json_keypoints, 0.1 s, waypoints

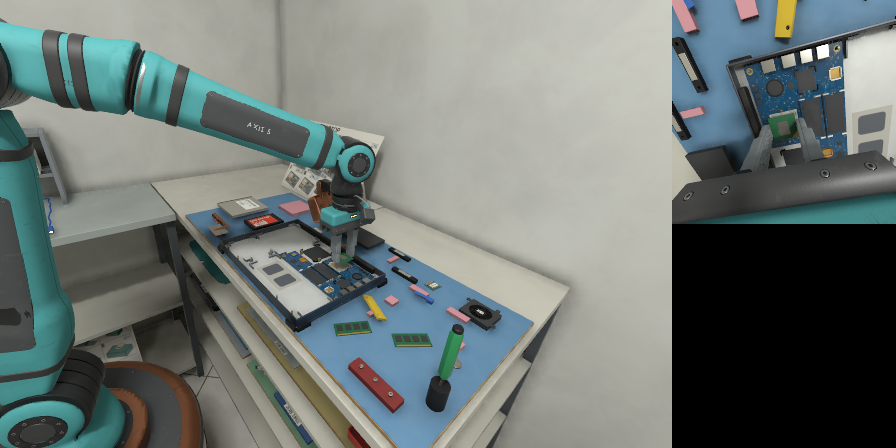R 659 -75 60, 0 0 -100, -98 -19 0, 34. Camera 328 -593 431, 46 78 -43, 87 -49 5
{"arm": {"points": [658.3, -74.9, 179.6, 685.0, -70.4, 59.7, 632.0, -80.6, 59.6]}}

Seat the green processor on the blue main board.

{"arm": {"points": [656.9, -68.1, 172.3, 680.7, -63.5, 52.2, 632.4, -72.4, 52.4]}}
